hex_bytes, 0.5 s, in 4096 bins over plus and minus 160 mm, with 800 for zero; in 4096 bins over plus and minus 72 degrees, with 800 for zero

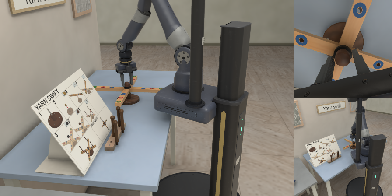R -134 563 1543, 0 100 0, 89 0 45, 41. Base. Camera 670, -1 39 92, 100 4 0

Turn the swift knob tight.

8048037FE7FC803A22C82800800800
